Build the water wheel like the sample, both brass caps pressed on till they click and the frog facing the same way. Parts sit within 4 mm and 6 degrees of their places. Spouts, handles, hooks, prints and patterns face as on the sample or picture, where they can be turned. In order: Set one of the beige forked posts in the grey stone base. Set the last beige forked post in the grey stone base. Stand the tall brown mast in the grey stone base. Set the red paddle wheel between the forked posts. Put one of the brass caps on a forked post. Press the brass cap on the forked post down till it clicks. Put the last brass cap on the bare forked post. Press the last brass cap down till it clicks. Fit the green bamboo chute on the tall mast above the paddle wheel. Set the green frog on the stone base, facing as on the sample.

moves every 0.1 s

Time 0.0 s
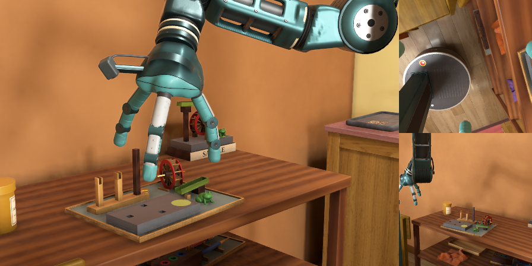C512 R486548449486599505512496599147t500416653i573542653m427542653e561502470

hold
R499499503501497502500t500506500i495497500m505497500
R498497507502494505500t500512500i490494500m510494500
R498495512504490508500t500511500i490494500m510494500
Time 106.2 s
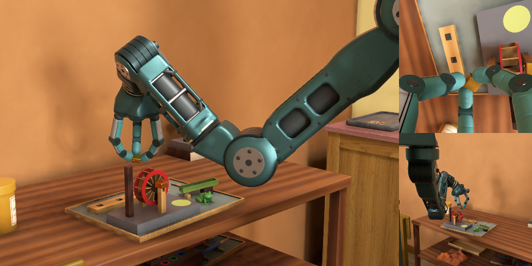C512 R467568532493596527508528404012t500490648i516509652m486508651e522558487

hold
R500499500500500500500
hold
R500500500500499499500
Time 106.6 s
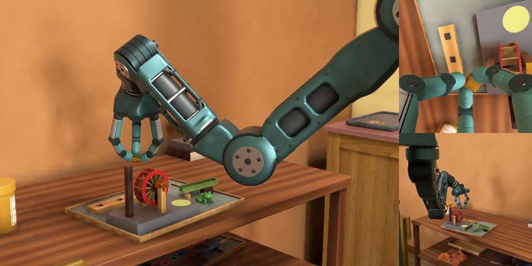C512 R466568532493596527508527404012t500490648i516509652m486508651e522558487

R500502499498495495500
R499503497495490490500
R498503496494487487500
R498504497493486487500
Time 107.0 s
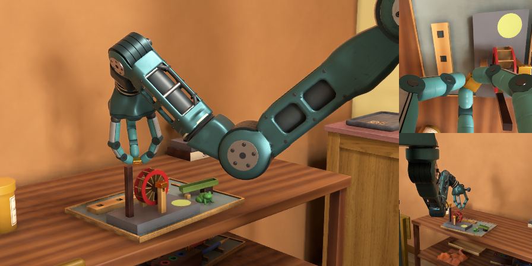C512 R466569531503598520525519405012t500490648i516509652m486508651e520556488

R498504497493486487500
R499505497492486488500
R499505497492486488500
R499505498491486488500
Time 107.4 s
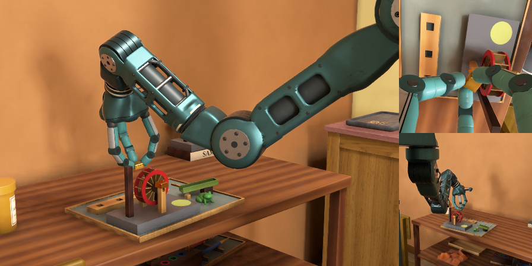C512 R466572530518598511546502411012t500490648i516509652m486508651e517552491

R498505499491486489500
R498505499490487490500
R499505499490487490500
R499505499491488490500
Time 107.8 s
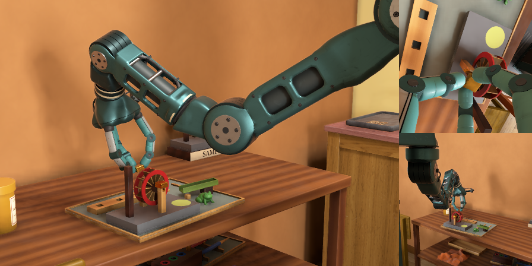C512 R466574529532595503560482422012t500490648i516509652m486508651e514547494

R500507500493491493500
R500506500496495496500
R500504500498498499500
hold
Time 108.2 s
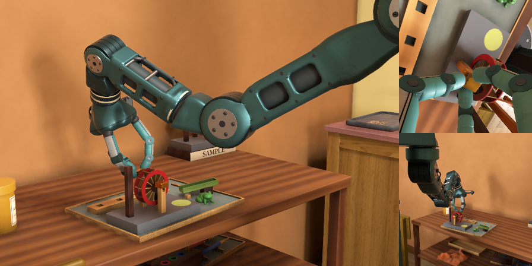C512 R466576529537593500564474428012t500490648i516509652m486508651e513544496

hold
R500500500500500500500
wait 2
R500500500502497504500
R501500500504495508500
